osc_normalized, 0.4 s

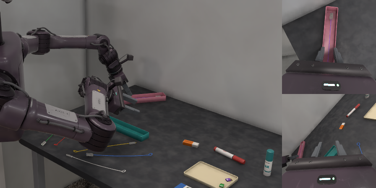R 527 234 159, 84 24 -49, 2 -91 -42, 44. L 570 634 50, 47 5 -88, 10 -99 0, 30. Camera 232 -1361 889, 18 90 -39, 98 -18 3

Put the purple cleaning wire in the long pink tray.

[0.000, 0.000, 0.000, 0.000, 0.000, 0.000, 0.20, -0.126, -0.013, 0.387, 0.000, 0.000, 0.000, 0.20]
